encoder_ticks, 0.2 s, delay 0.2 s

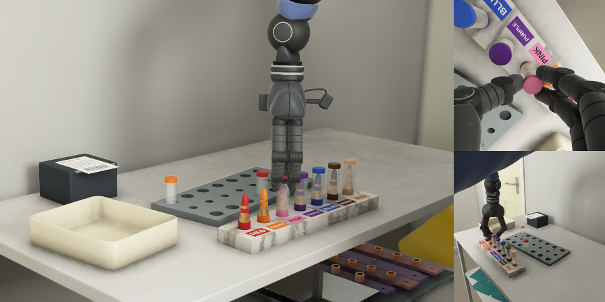R joints 114 18 -112 116 -62 16 68, 621 50 100, -4 8 -100, -50 86 9, 13, tips 0 -18 176, 15 18 178, -15 17 178. Torso joints 570. Camera 67 1276 472, 47 -85 -24, -87 -49 2
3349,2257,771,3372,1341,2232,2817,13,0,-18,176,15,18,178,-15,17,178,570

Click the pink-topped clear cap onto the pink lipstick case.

3339,2256,766,3370,1343,2222,2814,0,0,-8,172,15,9,175,-15,8,175,569
